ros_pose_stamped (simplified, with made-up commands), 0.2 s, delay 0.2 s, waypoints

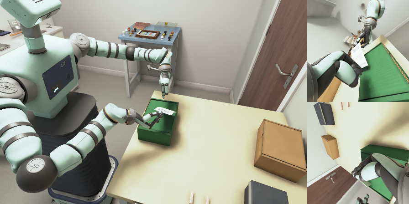R 569 -45 166, 76 60 26, 35 -4 -93, 0, tips 10 36 103, 17 36 103, 4 41 106. L 556 108 144, 9 -29 -95, -28 91 -31, 0, tips 18 -37 67, 15 -41 105, 5 -36 62. Base. Camera 650 -582 677, -16 76 -63, 98 22 1
right_pose: {position: {x: 0.5690, y: -0.0454, z: 0.1659}, orientation: {x: -0.577, y: 0.194, z: -0.435, w: 0.664}}
right_gripper: {position: 0.0000}
right_thumb: {thumb_x: 0.0097, thumb_y: 0.0361, thumb_z: 0.1034}
right_index: {index_x: 0.0174, index_y: 0.0364, index_z: 0.1034}
right_middle: {middle_x: 0.0036, middle_y: 0.0412, middle_z: 0.1060}
left_pose: {position: {x: 0.5560, y: 0.1082, z: 0.1441}, orientation: {x: -0.149, y: 0.976, z: -0.154, w: 0.024}}
left_gripper: {position: 0.0000}
left_thumb: {thumb_x: 0.0181, thumb_y: -0.0369, thumb_z: 0.0674}
left_index: {index_x: 0.0146, index_y: -0.0406, index_z: 0.1047}
left_middle: {middle_x: 0.0049, middle_y: -0.0363, middle_z: 0.0624}
base: {forward: 0.0000, left: 0.0000, turn_left: 0.000}

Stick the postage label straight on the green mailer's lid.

right_pose: {position: {x: 0.5515, y: -0.0124, z: 0.1579}, orientation: {x: -0.592, y: 0.125, z: -0.391, w: 0.693}}
right_thumb: {thumb_x: 0.0129, thumb_y: 0.0401, thumb_z: 0.1023}
right_index: {index_x: 0.0163, index_y: 0.0325, index_z: 0.1018}
right_middle: {middle_x: 0.0042, middle_y: 0.0365, middle_z: 0.1038}
left_pose: {position: {x: 0.5554, y: 0.1088, z: 0.1436}, orientation: {x: -0.151, y: 0.976, z: -0.154, w: 0.022}}
left_thumb: {thumb_x: 0.0188, thumb_y: -0.0377, thumb_z: 0.0672}
left_index: {index_x: 0.0139, index_y: -0.0403, index_z: 0.1046}
left_middle: {middle_x: 0.0048, middle_y: -0.0367, middle_z: 0.0632}
base: {forward: -0.0001, left: 0.0000, turn_left: 0.000}
